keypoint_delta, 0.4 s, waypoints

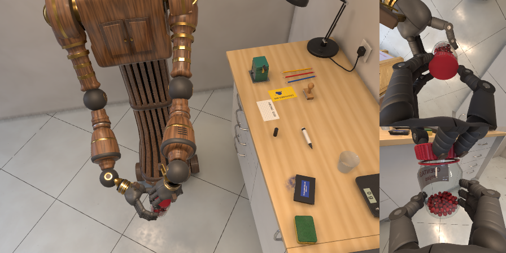R -213 1178 516, 84 33 -42, -40 -13 -91, 63, tips 0 -42 145, 23 39 147, 0 39 147, -23 38 147. L -183 1097 512, -34 94 3, 88 30 36, 53, tips 0 38 144, 23 -26 146, 0 -33 146, -23 -24 146. Camera 1165, -6 79 62, 100 7 0

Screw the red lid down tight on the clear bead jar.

R499500500494496487507500514t500536490i500479496m500479496r500478496 L499500500491498460514504545t500466489i500521494m500520494r500517495
